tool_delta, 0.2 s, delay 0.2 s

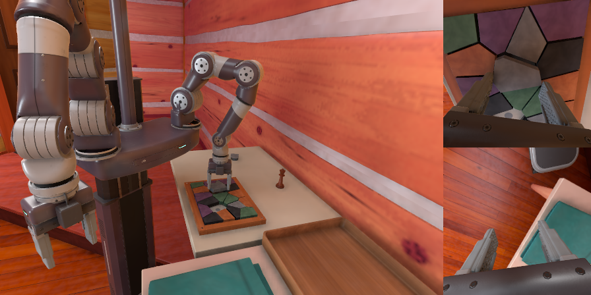R -269 363 349, -1 100 1, 60 0 80, 65. L 18 551 902, 0 100 0, 100 0 0, 73. Base. Camera 614, 2 38 93, 100 -5 0

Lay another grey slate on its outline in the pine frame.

R500500500500500500500 L500498502500500501492 B500500500
